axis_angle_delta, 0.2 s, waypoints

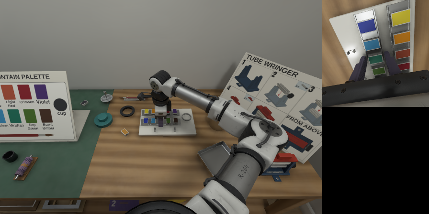R 734 1 32, 1 0 -100, 100 1 1, 43. Base. Head 0 45. Camera 251 0 601, 71 0 -71, 0 -100 0

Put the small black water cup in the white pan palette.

position: -0.3 0.5 2.0; rotation: -0.05 0.69 0.72 0.3; gripper: 5.4
base: 0.0 0.0 0.0
